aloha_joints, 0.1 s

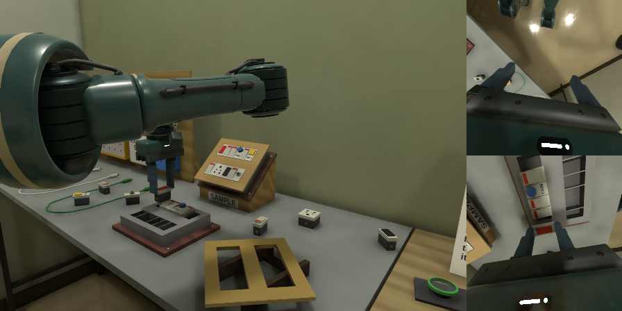R joints 100 60 -103 114 93 -84 3, 415 -262 868, 0 1 -100, -77 64 0, 41. L joints 115 47 -82 128 -60 99 -95, 296 148 1028, 0 0 -100, 0 100 0, 110. Torso joints 306. Base. Camera -327 -431 1116, 97 -1 -22, -1 -100 0
[2.001, 0.813, -1.428, 2.240, -1.047, 1.732, -1.650, 1.00, 1.748, 1.052, -1.803, 1.985, 1.624, -1.459, 0.048, 0.37, 0.306, 0.000, 0.000, 0.000]

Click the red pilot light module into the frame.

[2.001, 0.813, -1.428, 2.239, -1.047, 1.732, -1.650, 1.00, 1.740, 1.055, -1.807, 1.987, 1.615, -1.452, 0.047, 0.29, 0.306, 0.000, 0.000, 0.000]
